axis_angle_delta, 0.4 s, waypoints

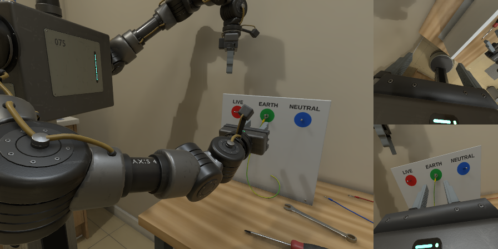R 664 32 246, 41 90 17, 91 -41 0, 39. L 578 258 404, 0 0 -100, 0 -100 0, 110. Base. Camera 588 -547 375, -21 95 -23, 98 21 2

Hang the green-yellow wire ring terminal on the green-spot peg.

right position: -1.4 -3.2 -0.2; rotation: 0.45 -0.40 0.80 0.3
left position: 0.1 -0.1 0.0; rotation: -0.04 -1.00 -0.01 0.2
base: 0.0 0.0 0.0
